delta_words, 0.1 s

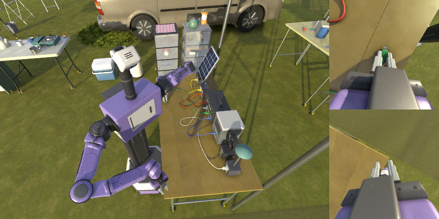R -50 1039 269, 25 93 -27, -74 0 -67, 24. L -45 1137 1115, 14 93 -35, -93 0 -37, 15. Base. Camera 1154, -3 75 66, 100 4 0

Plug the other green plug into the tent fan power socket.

R right 0 L right 0 tipaway 0 close 15 B500500500
